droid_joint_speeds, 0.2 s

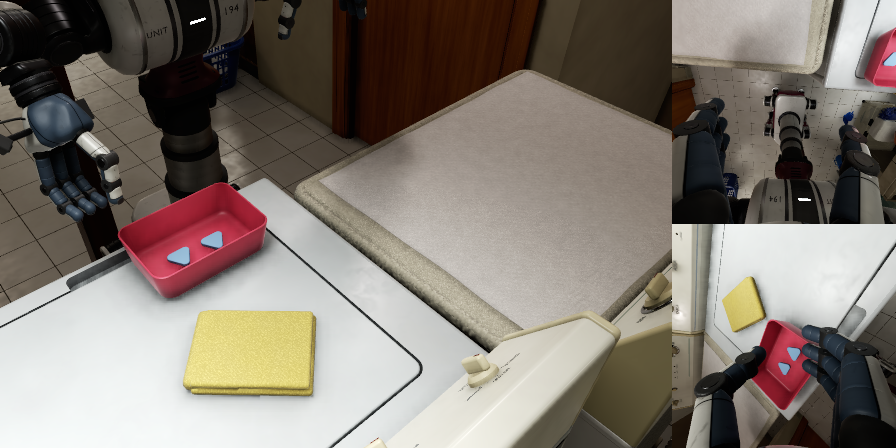R joints 152 75 49 120 90 71 15, 513 -372 1206, 57 5 -82, -72 -45 -53, 41, tips 0 -30 145, 23 29 146, 0 29 146, -23 29 146. L joints 135 23 81 86 129 101 -26, 453 79 1319, 0 0 -100, 0 -100 0, 126, tips 0 76 145, 23 -74 147, 0 -74 147, -23 -74 147. Torso joints 266. Camera 1205 -544 1738, -55 49 -67, 66 75 1

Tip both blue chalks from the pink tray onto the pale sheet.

[0.01, 0.27, -0.08, 0.32, -0.44, -0.17, -0.77, 0.67, 0.000, 0.000, 0.000, 0.000, 0.000, 0.000, 0.000, 0.000, 0.000, 0.000, 0.000, 0.000, 0.00, 0.00, 0.00, 0.00, 0.00, 0.00, 0.00, 0.00, 0.000, 0.000, 0.000, 0.000, 0.000, 0.000, 0.000, 0.000, 0.000, 0.000, 0.000, 0.000, 0.000]
